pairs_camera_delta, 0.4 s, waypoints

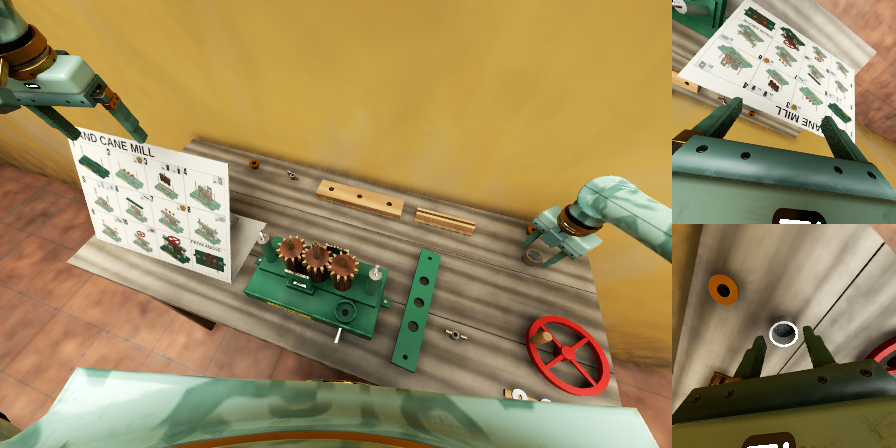R 506 73 656, 0 58 81, 43 73 -53, 52. L -398 -156 450, 0 44 90, -100 -5 3, 110. Base. Camera 622, 0 -57 -82

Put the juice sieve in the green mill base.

R: position x=+0 y=+6 z=+11 rotation rx=+0.1 ry=+0.1 rz=+0.0 | L: position x=+0 y=+0 z=+0 | base forward=+0 left=+0 turn_left=+0.0
